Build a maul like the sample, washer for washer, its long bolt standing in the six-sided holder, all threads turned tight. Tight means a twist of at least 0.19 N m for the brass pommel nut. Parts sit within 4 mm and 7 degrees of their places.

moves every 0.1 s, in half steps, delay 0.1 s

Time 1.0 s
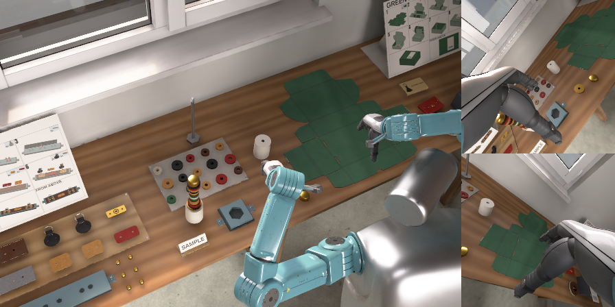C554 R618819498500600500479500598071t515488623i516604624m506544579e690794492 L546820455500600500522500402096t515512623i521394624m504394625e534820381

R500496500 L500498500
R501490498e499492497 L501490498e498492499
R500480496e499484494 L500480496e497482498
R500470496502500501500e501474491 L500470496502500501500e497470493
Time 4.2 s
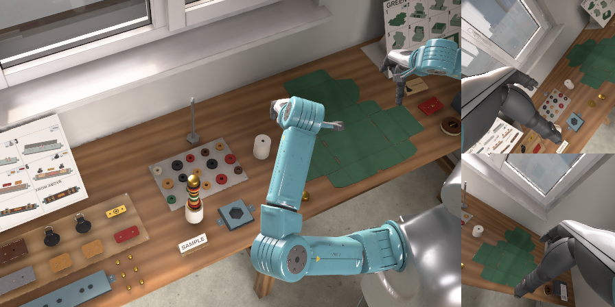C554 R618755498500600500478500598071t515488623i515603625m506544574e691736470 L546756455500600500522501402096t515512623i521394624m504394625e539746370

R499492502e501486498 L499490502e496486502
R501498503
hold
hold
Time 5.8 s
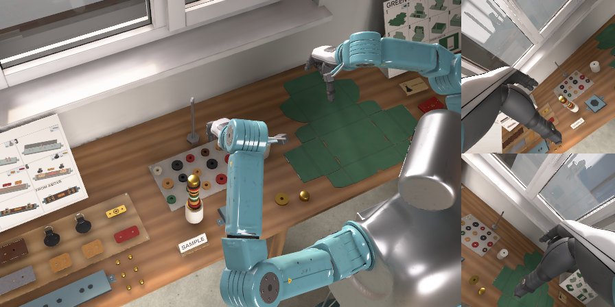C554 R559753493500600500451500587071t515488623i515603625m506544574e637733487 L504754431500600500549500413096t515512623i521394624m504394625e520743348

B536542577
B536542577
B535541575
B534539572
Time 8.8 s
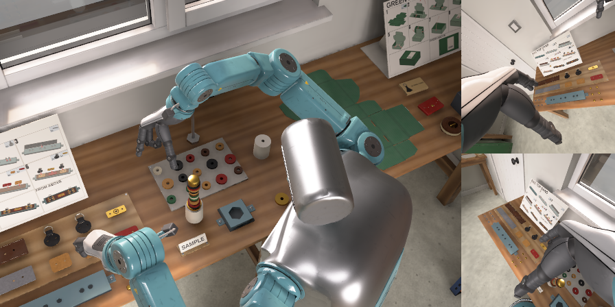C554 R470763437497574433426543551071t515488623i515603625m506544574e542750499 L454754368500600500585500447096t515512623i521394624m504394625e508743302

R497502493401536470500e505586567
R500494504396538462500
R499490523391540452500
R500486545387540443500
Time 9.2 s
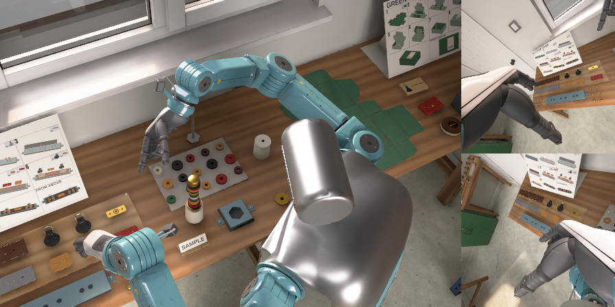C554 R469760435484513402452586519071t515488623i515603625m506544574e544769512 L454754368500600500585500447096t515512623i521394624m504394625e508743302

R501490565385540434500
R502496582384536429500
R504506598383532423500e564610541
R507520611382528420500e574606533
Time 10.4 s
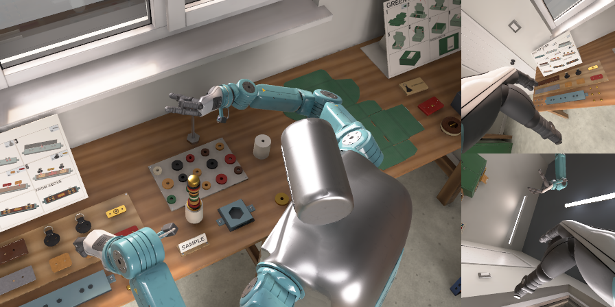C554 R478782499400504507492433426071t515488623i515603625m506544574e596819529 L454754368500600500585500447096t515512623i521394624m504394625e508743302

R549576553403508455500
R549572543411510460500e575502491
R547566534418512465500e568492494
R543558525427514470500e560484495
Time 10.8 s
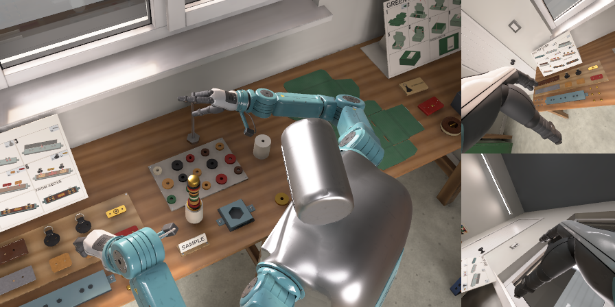C554 R487797509407536500465409478071t515488623i515603625m506544574e609820527 L454754368500600500585500447096t515512623i521394624m504394625e508743302

R540552519434514473500e550484496
R536546514444512476500e543484496
R531540510452510482500e534484498
R525532506460510484500
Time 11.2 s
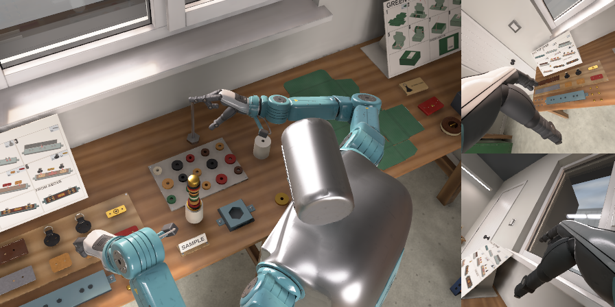C554 R497810513416552485446421529071t515488623i515603625m506544574e622816526 L454754368500600500585500447096t515512623i521394624m504394625e508743302

R520526506470510488500
R515516502479506492500
R509510501489504495500
hold
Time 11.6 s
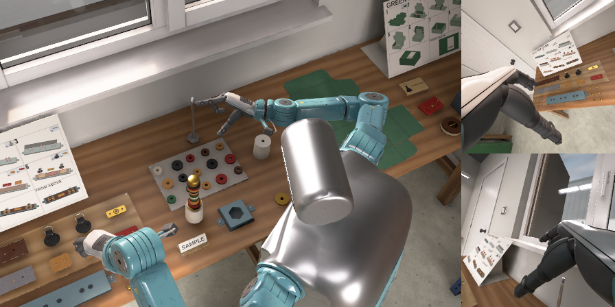C554 R501815514419555479442433547071t515488623i515603625m506544574e625814526 L454754368500600500585500447096t515512623i521394624m504394625e508743302

hold
hold
R495502508497498493500t500505502i500494501 L505514508500506500500
R489504521492498486500t500510502i500489501 L508528517500514500500
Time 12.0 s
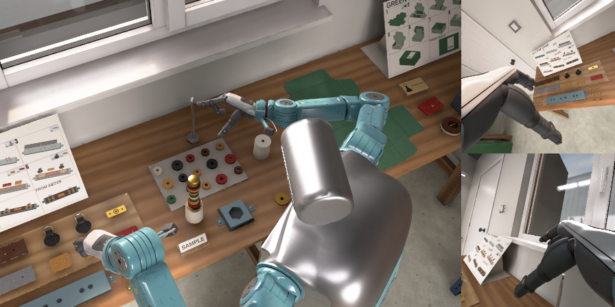C554 R501816514420556478441435549069t515488623i515601625m506544574e624813527 L454755368500600500584500445096t515512623i521394624m504394625e508743302

R484506540487498480500t500512501i500489500 L512548529500524500500
R480510554481498474500t500512500 L516564538500532500500
R481516564476498475500i500493491 L517572544500536500500
R485520569471500479500t500504497i500489483 L517572544500536500500
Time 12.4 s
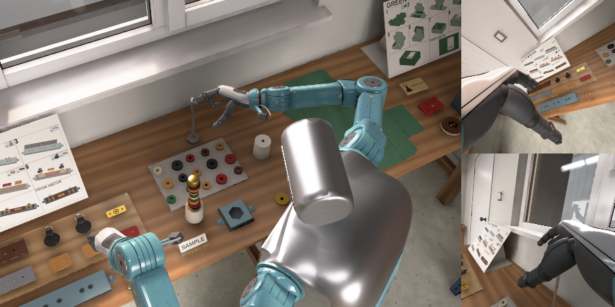C554 R498819524431565469431453555048t515503625i515588624m506544574e620801532 L457767376500600500570500429096t515512623i521394624m504394625e503751300

R490520560470500488500t500506492i501489483 L516564538501532498500
R493518548473500494500t500511484i501491489e485470509 L515554533501528498500
R498520541475500498500t500510484i501491496e486476508 L514550530500526500500
R499520539476500501500t500510489i500496500e491492504 L512548529502524501500
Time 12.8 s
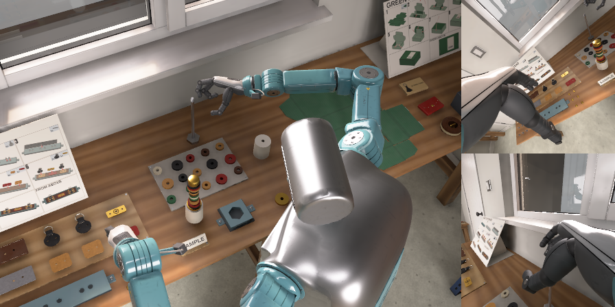C554 R496822534435563458428467562033t516512614i516576608m506544574e617796534 L460778382500600500555500417096t515512623i521394624m504394625e498756300

R501522536476502504500t501510495i501495500e494518498 L512546529503524499500
R500520533476502504500t500504499i501496499m500500499e494538494 L511544528500522500500
R503526533474502507500t500501499i500498500m500499500 L514550530500526500500
R505530537469502511500t501502500m500500501 L515558536500530500500
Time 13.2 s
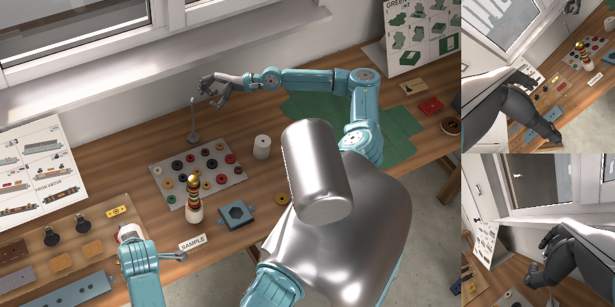C554 R496827542432551447430478568021t516521607i517569607m506544574e615802533 L463790389500600500537500407096t515512623i521394624m504394625e494760301

R509534539466504516500m500500501 L515556533500526500500
R509532539465506518500t501503500 L510540525500520500500
R510534537465506518500t500505499i501494498m500500499e481580467 L506522513
R510532537467506519500t500501500i500499500e473580461 L501508506500504500500
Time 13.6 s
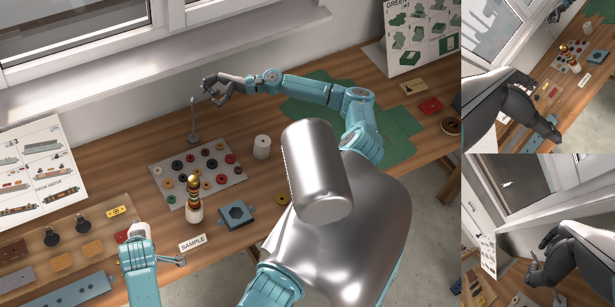C554 R498833550426528439434488575017t517524606i517569607m506543575e613818528 L465799395500600500523500403096t515512623i521394624m504394625e491759303

R508534536468504517500i500501500e466572460
R508532536469504516500e460558465
R506528528475504513500m500500501e466542471
R504520517482504510500e475528479
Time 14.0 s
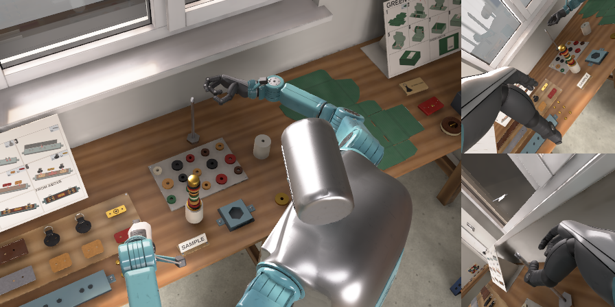C554 R499839557422505438438498578017t517524607i517569608m506543574e605831520 L465799395500600500523500403096t515512623i521394624m504394625e491758304

R502510508490502505500e486514489
hold
hold
R498502499t500501500
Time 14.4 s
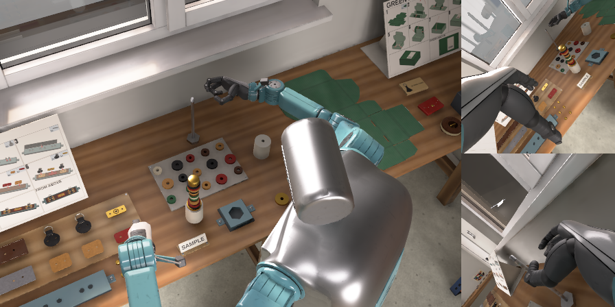C554 R500840558421500438438500579018t517524607i517570608m506543575e603832519 L465799395500600500523500403096t515512623i521394624m504394625e491758303

R492512497t500502499i500498499
R483524489t500509497i501492497m500500498
R471542482t500501500i500499500m500500499
R465556477t501508498i501493498m500500498
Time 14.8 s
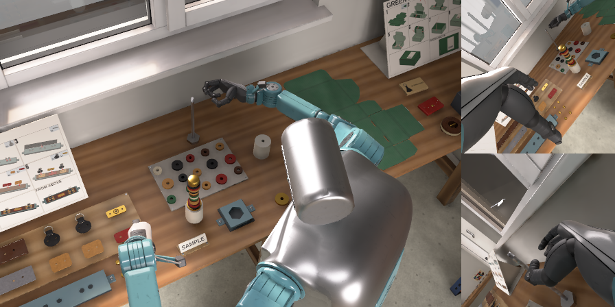C554 R496845556421501438438500579010t517529605i518565606m506543573e599835517 L465799395500600500523500403096t515512623i521394624m504394625e491758303

R462556474t500497502i499502502m500500501
R462546474t500501500i500496500m500501500
R466532476t500496502i500503502m500500501
R469516478i500502501m500500501
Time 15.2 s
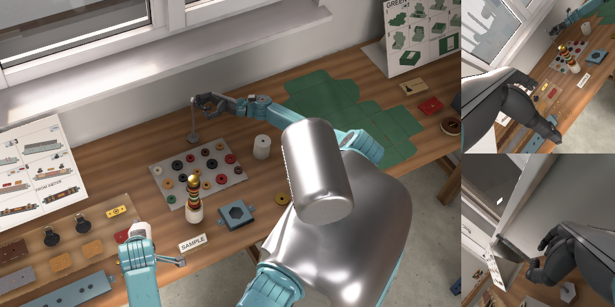C554 R489854551421500438438500579010t517529606i518564607m506544573e590838513 L465799395500600500523500403096t515512623i521394624m504394625e491758303

R472506480
R477502483t500499500
R488500490
hold
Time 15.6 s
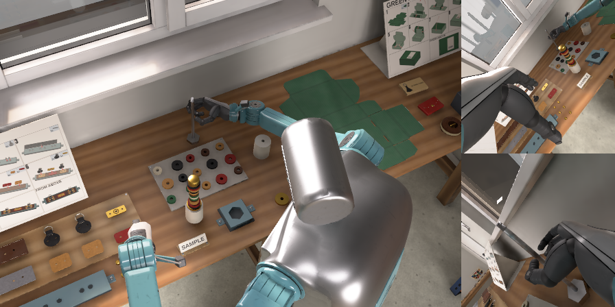C554 R484855547421501438438500579013t517527607i518567608m506543574e588839511 L465799395500600500523500403096t515512623i521394624m504394625e491758303

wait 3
Rt500505500i500495500
hold
Ri500495500
Ri501495500
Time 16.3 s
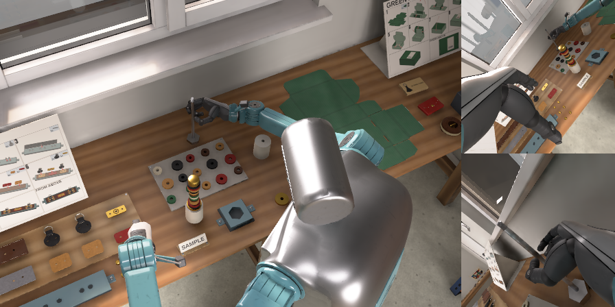C554 R484855547421501438438500579007t517531607i518563608m506543574e588839511 L465799395500600500523500403096t515512623i521394624m504394625e491758303

Rt500501500i501495500
Rt500501500i501495500
Rt500503500i500494500
Rt500503500i500495500
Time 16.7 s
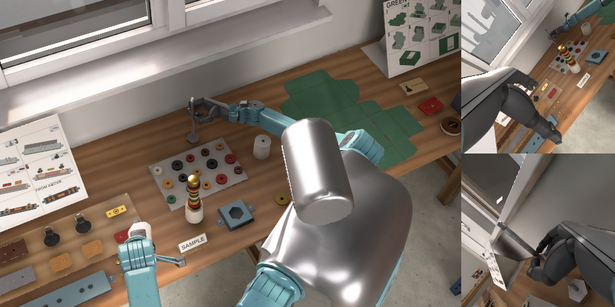C554 R484855547421501438438500579003t517533607i519557608m506543574e588839511 L465799395500600500523500403096t515512623i521394624m504394625e491758303

Rt500504500i500494500
Rt500500499i500498499
Rt501502498i501497497m500500498
Rt501504496i501495495m500500497
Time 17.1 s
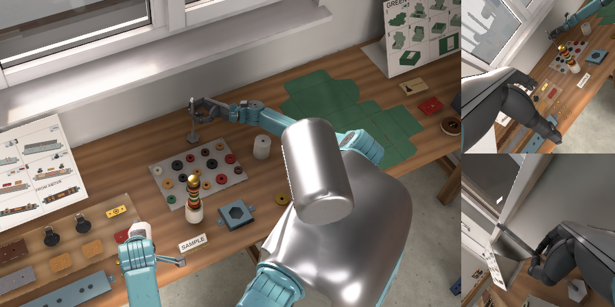C554 R484855547421501438438500579000t517534607i518555610m506543574e588839511 L465799395500600500523500403096t515512623i521394624m504394625e491758303

R500492500t501505497m500500497
R500480500t500506497i501494497m500500497
R503462495t500505498m500500497
R508450484500496500500m500500497e541490517
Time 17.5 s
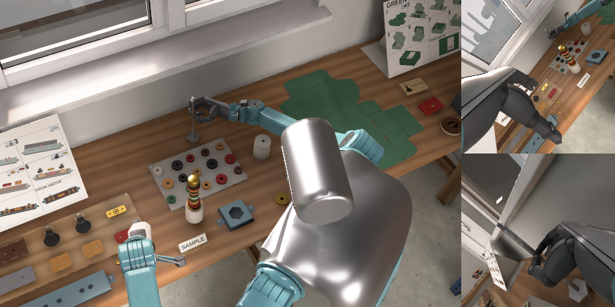C554 R484853547421501438438500579000t517535606i519554607m506543571e591839512 L465799395500600500523500403096t515512623i521394624m504394625e491758303

R519454460500490500500t501505498m500500497e552492514
R530472434499484502500e559500504
R540490414500480500500m500500497
R545498407500476500500
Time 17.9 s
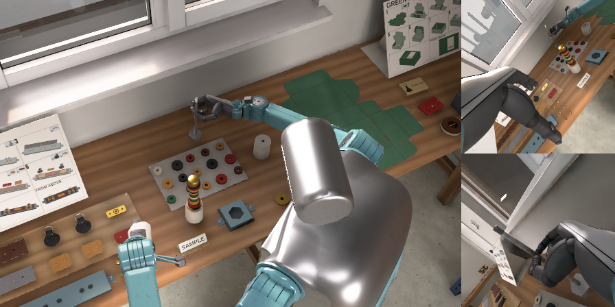C554 R488846539425501434434500575000t517535606i519554608m506544568e599838514 L465799395500600500523500403096t515512623i521394624m504394625e491758303

R546498406500476500500m500500497
R543498406499476502500
R543498406499476502500
R543500406500476500500m500501498e543494492
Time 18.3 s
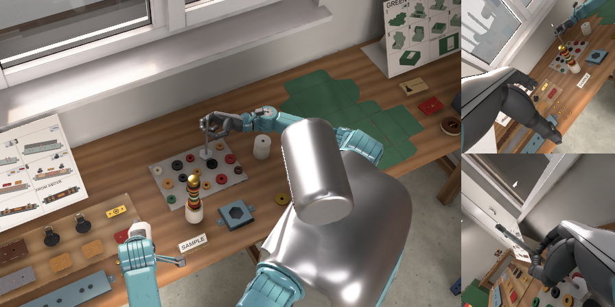C554 R499845516439500421421500561000t517535606i519554608m507544564e614839510 L465799395500600500523500403096t515512623i521394624m504394625e491759303

R546500406500476500500e542492494
R546498406500476500500e538494493
R543500406500476500500e533496490
R543500406500476500500e529494492
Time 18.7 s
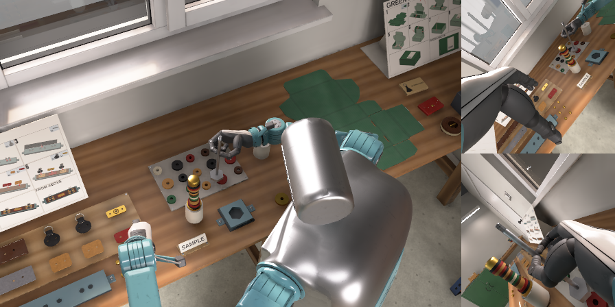C554 R509845496453500412412501547000t517535606i519554608m507545563e623838508 L465799395500600500523500403096t515512623i521394624m504394625e491759303

R543500406500476500500
R541498410500478500500
R536500421500480500500
R530504434500482500500
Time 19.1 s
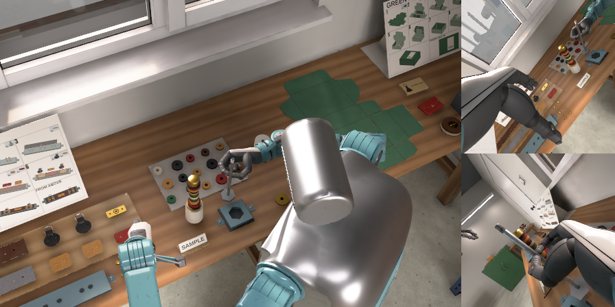C554 R518845476468500405405501532000t517535606i519554608m507545563e628837506 L465799395500600500523500403096t515512623i521394624m504394625e491759303

R522510455500488500500
R511516476500494500500
R504516490
R501508498
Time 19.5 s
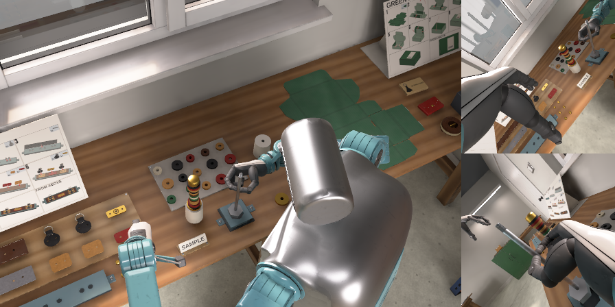C554 R522848468475500403403501525000t517535606i519554608m507545563e629838504 L465799395500600500523500403096t515512623i521394624m504394625e491759303

hold
hold
R501502503500496500500
R502504504
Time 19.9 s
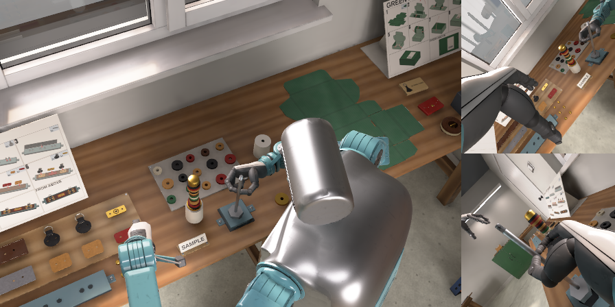C554 R523849468475500403403501525000t517535606i519554608m507545563e628839504 L465799395500600500523500403096t515512623i521394624m504394625e491759303

R502504504500494500500
R502502504502494501500
R502502504502494501500
R502504504500496500500
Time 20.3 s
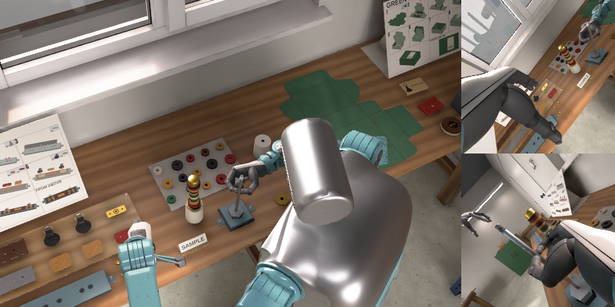C554 R523849469479500402402500521000t517535606i519554608m507545563e627839505 L465799395500600500523500403096t515512623i521394624m504394625e491759303

R503504502500496500500
R503504502500496500500
R502504501500496500500
R500504500
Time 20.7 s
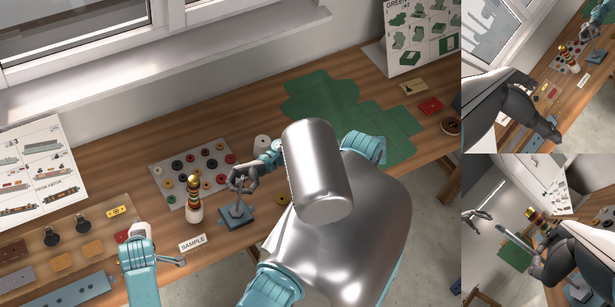C554 R524851469482500402402500518000t517535606i519554608m507545563e626839505 L465799395500600500523500403096t515512623i521394624m504394625e491759303

R500506500
R500508500
R499510502
R497510501
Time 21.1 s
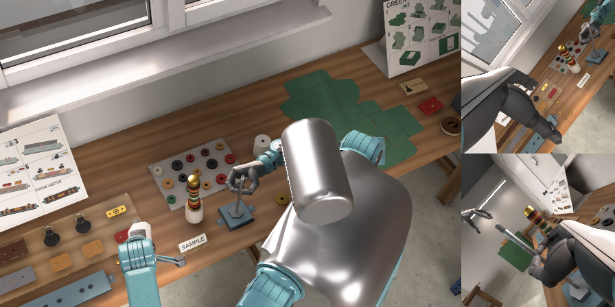C554 R524852469483500402402500517000t517535606i519554608m507545563e626840504 L465799395500600500523500403096t515512623i521394624m504394625e491759303

R494508501
R494506501
R496504502
hold
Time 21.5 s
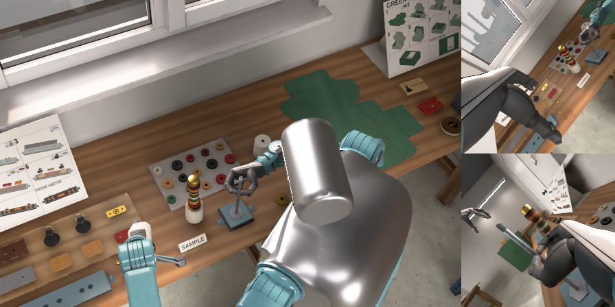C554 R523854470483500402402500517000t517535606i519554608m507545563e624841504 L465799395500600500523500403096t515512623i521394624m504394625e491759303

hold
hold
Rt501505499i500497500
R500502500t502498507i498507511m500500502
Rt499480517i496529518m500499505
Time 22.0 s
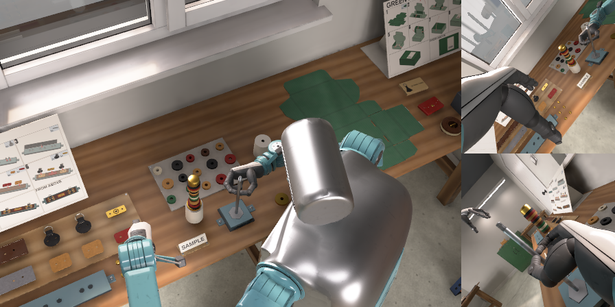C554 R523854470483500402402500517000t518535607i519554609m507545563e624841504 L465799395500600500523500403096t515512623i521394624m504394625e491759303

Rt498462517i496543514m500499506
Rt499459510i499542505m500500506
Rt499471502i500524499m500500506
Rt498486498m500500506
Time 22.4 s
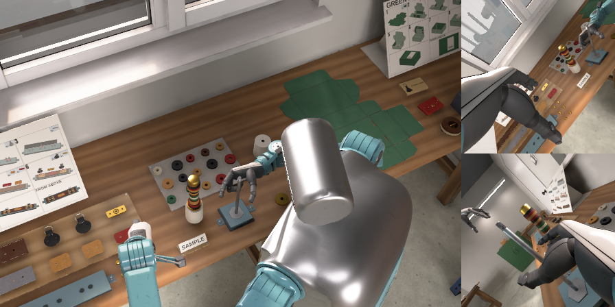C554 R523854470483500402402500517065t517494624i515602625m507544570e624841504 L465799395500600500523500403096t515512623i521394624m504394625e491759303

Rt498494499i501503499
hold
Ri500502499
R502500501t500506501i500498500
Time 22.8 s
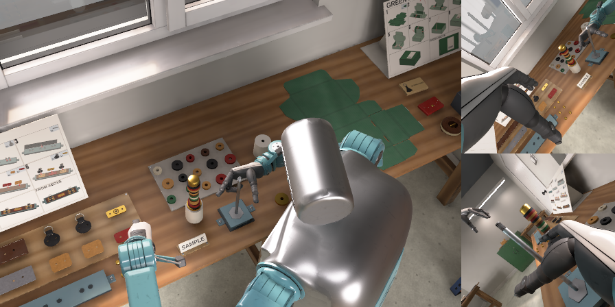C554 R523854470483500402402500517070t515488623i516603625m507543574e624841504 L465799395500600500523500403096t515512623i521394624m504394625e491759303

R503496514t500512501i500492500
R506492532t500516501i500489500e503484518
R513488558507498500500t500513500
R519490578516494501500t500506500i500497499
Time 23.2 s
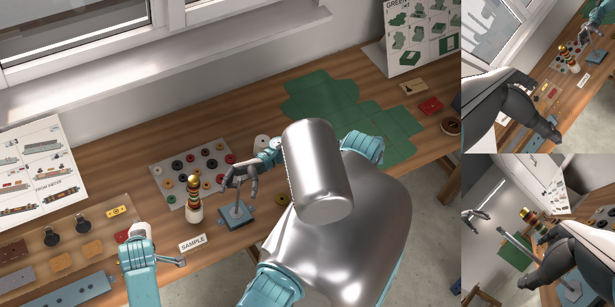C554 R524853476483502401401500517049t516503624i515591625m507544574e625838507 L465799395500600500523500403096t515512623i521394624m504394625e491758303

R522492581525490502500i500499500
R522498573532486502500t500502500i500496500
R521502568534486503500
R520502565534486503500
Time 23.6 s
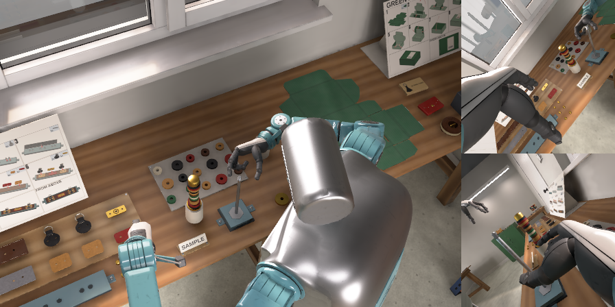C554 R529853491490520403400496509045t516506624i516588625m507544574e624832514 L465799395500600500523500403096t515512623i521394624m504394625e491758303

R520502562534486503500
R520502562537486502500
R521504561537486502500
R519504560535486501500
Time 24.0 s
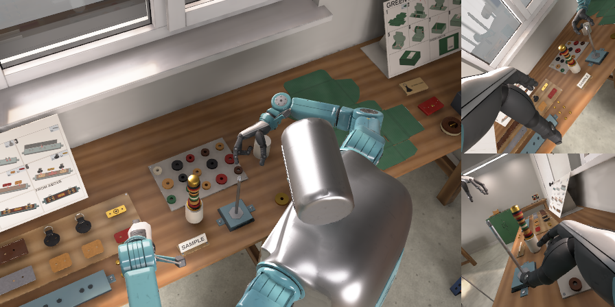C554 R534854506500547412400493496043t516507624i516587625m507544574e621824521 L465799395500600500523500403096t515512623i521394624m504394625e491758303

R519502560534484503500
R520502558534484503500e490470522
R522504559535486501500
R522504559535486501500
